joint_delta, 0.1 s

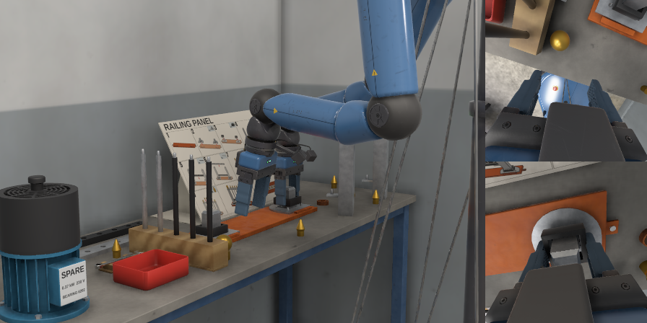R joints 3 22 53 0 -75 -3, 542 -239 41, -1 0 -100, 0 -100 0, 56. L joints -10 -16 112 -3 -85 20, 370 177 124, 18 3 -98, 16 -99 0, 73. Torso joints 765. Base. Camera -531 1421 483, 59 -79 -17, -80 -59 -1

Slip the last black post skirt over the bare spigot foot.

R500509466500526500490 B500500500
